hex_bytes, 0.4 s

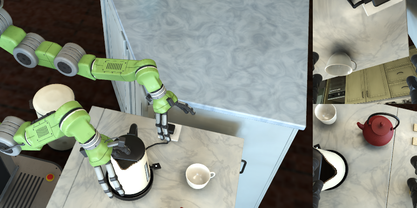R -89 1075 594, 45 88 -13, -6 -11 -99, 126, tips 18 -74 147, 18 74 147, -18 74 147, -18 -74 147. L 106 1234 886, 47 83 -29, 63 -10 77, 126, tips 18 74 147, 18 -74 147, -18 -74 147, -18 74 147. Camera 1381, 2 78 62, 100 -2 0

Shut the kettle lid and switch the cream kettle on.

7FE7FE7FC8008008000008008008008008008008008008008008008008068967817F78057E9000800800800800800800800800800800800800
